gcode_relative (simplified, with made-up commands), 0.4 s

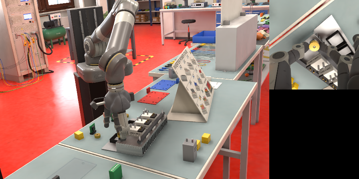R 693 -127 81, 0 0 -100, -100 5 0, 23, tips 0 -24 176, 30 101 174, 0 22 178, -30 103 174. Base. Camera 1641 -449 606, -87 36 -34, 41 91 -8

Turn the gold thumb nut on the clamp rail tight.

G91 G1 X0.1 Y0.2 Z-1.0 A0.1 B0.1 C49.1 S29.1
M100 (thumb) 0.0 -3.1 0.4
M100 (index) 0.0 3.2 -2.1
M100 (middle) 0.0 3.5 0.3
M100 (ring) 0.0 2.0 -1.6
